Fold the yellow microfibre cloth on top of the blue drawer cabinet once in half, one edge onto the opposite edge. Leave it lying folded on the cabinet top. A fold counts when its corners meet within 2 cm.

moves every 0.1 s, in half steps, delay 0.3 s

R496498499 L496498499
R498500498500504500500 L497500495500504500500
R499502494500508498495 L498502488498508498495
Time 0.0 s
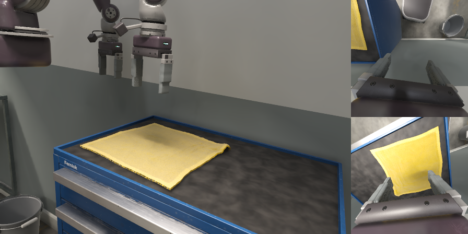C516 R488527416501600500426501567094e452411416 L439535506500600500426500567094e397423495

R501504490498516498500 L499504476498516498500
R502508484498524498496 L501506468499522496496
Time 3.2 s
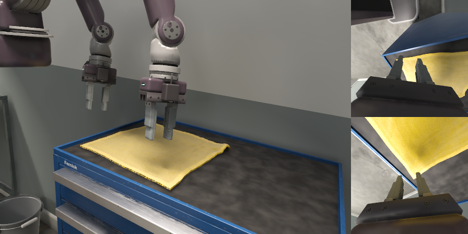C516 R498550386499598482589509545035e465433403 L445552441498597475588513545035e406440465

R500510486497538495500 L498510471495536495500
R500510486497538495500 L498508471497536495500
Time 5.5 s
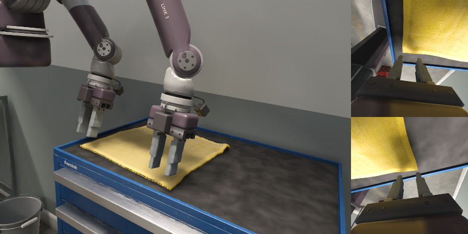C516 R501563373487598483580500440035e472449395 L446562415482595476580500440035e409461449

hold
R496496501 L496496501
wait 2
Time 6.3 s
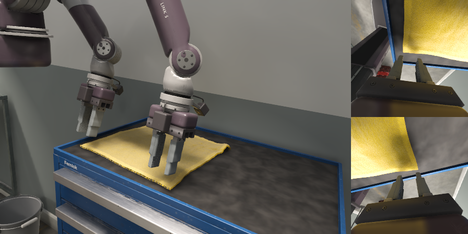C516 R501563374487598483580500440035e471449395 L446562415482595475580500440035e409460449

R502528498 L496530497
R500522498 L496524499
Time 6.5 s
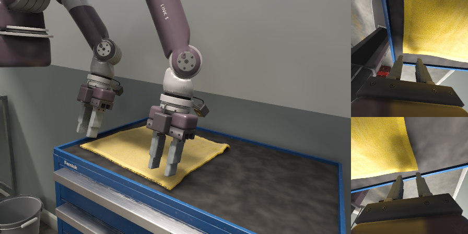C516 R501564374487598483580500440035e472450395 L446563415482595475580500440035e409462449

R498516500 L496516499
R498510500 L496510499
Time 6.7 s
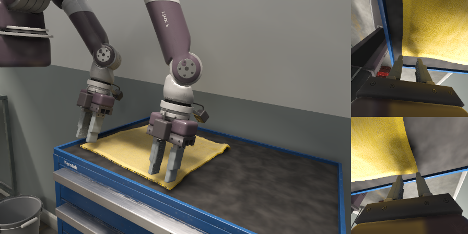C516 R501567373487598483580500440035e473453395 L446566415482595476580500440035e410465448

R498506502500500498497 L496506499
R498504502500500498496 L496506501
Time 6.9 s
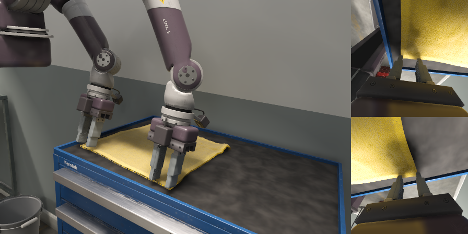C516 R502570373487598483580501440035e474456394 L446570414482595476580500440035e410467448

L498506502500500500497
R498502500500500500503 L498506502500500502509
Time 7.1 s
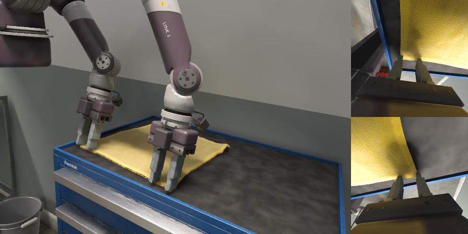C516 R502571373487598483580500440035e474457394 L446571414482595475580500440035e410469448

hold
hold
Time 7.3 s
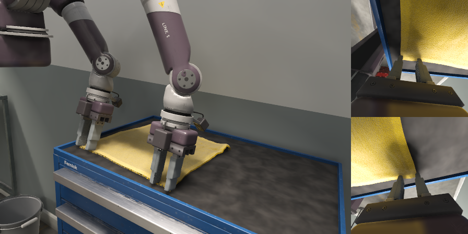C516 R502572373488598484580500440031e474457394 L445572414482595475580500440035e410469448

R496504501500500500496 L498506500500500500493
R493502503 L500504498
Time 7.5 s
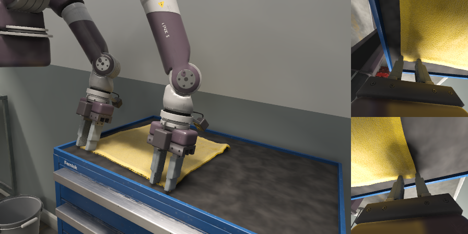C516 R502572373488598484580500440031e474457394 L446572414482595475580500440034e410470448

R491502505498500500490 L503504496500500500490
R491504505 L503504496500500500492
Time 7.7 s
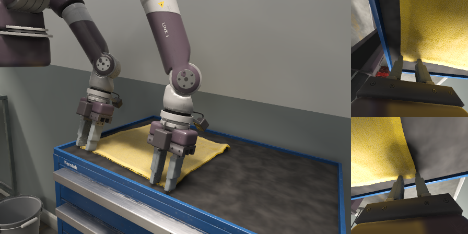C516 R502572373488598484580500440031e474457394 L446572414481595475580500440034e410470448

R491504505500500500492 L503504496500500500490
R489502506 L503504496
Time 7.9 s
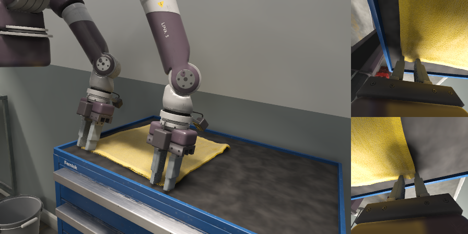C516 R502572373488598484580500440027e474457394 L446572414482595475580500440027e410470448

R489502506500500502493 L503504496502500502493
R491502507500500502493 L503504496500500502493
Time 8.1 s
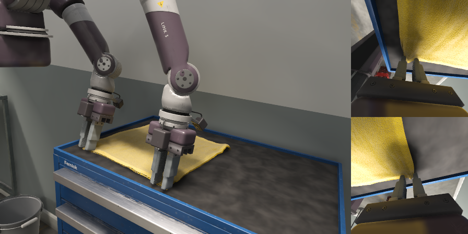C516 R501572373489598483580499440020e473457395 L447572413482595475580499440019e410471448

R491504505 L500504498500500500500
L500504498
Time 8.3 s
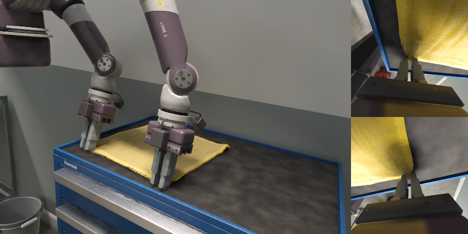C516 R501572374488598484580499440013e473456395 L447572413482595475580499440013e410471448

hold
hold
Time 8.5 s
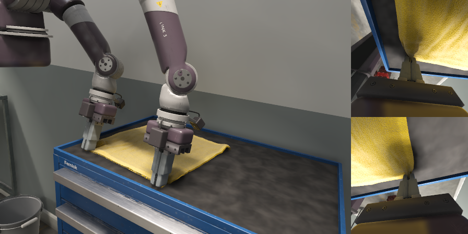C516 R500572375488598483580500440005e473456395 L448572412481595475580500440005e410473448

R495502503 L498502500
R499494506500500500500 L501494504
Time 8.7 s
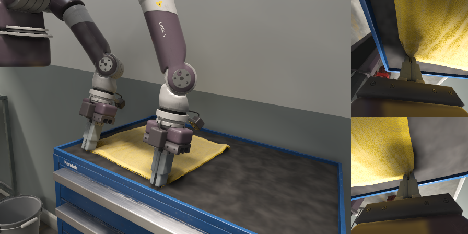C516 R500572375488598483580500440005e473456395 L448572412482595475580500440005e410473448

R503482510500500498500 L505484511501500496500
R509468520 L511468520499500494500
R516454527499500496500 L516454529499500492500
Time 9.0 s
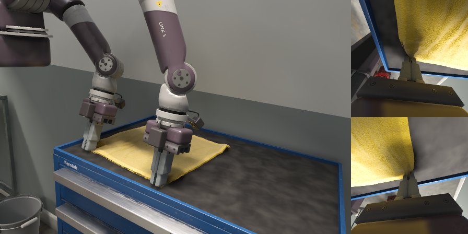C516 R500572375488598483580500440005e473456395 L448572412482595475580500440005e410473447

R525444538499500494500 L523444540500500488500
R534438547499500494500 L531438549500500486500
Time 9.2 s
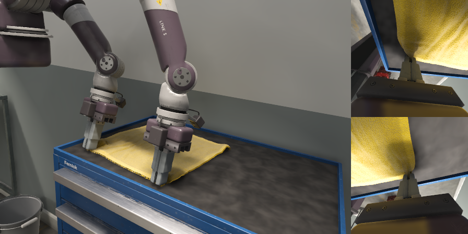C516 R500571376488598484580499440004e473455396 L449571413482595476580499440005e410471448

R538442556499502494500 L538442560502500484500
R542452561501500492500 L541452565502500484500
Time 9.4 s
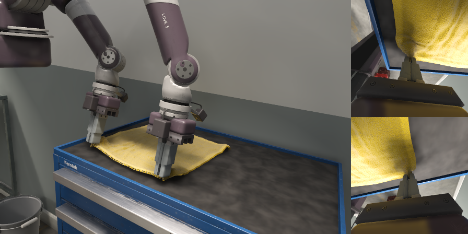C516 R502566378490598483580498440004e472451398 L451567416485596475580497440005e411466450

R545464563501500492500 L547462567500500484500
R551472566501500492500 L549470570500500484500
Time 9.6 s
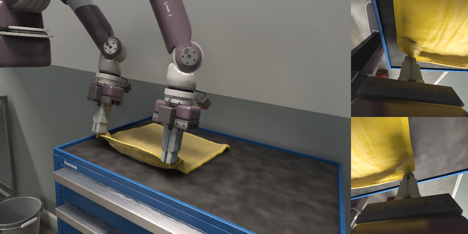C516 R505560383492598483580496440004e472446402 L454560421490596475580492440005e410459453

R551482570499500492500 L548482574502498484500
R550492572499500492500 L550492576503498482500
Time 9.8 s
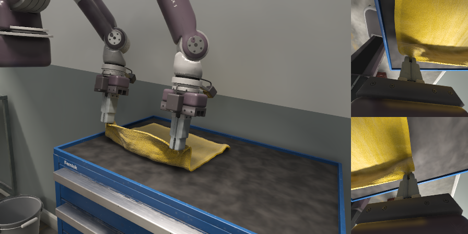C516 R510555390495598483580494440004e471443406 L459555427496597475579488440005e410454457

R549504570499500492500 L550504574501500482500
R549514570501500490500 L548514574501500482500
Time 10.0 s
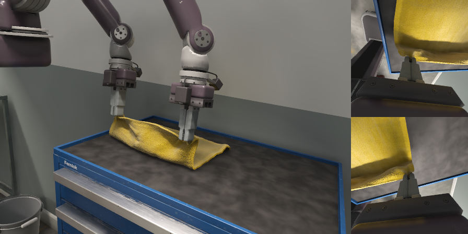C516 R515552397497598483580492440004e472442410 L464552435502597475579483440005e411452461

R547526567501500490500 L548526572501500482500
R543534563501500490500 L543534565501498482500
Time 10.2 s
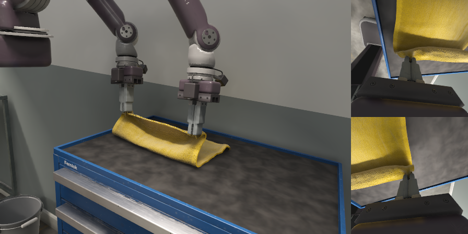C516 R521551404500598482579489440004e473444415 L470551443507597476578479441005e412452466

R537538552499500492500 L537538554502498484500
R527536538499500492500 L526536542502500486500
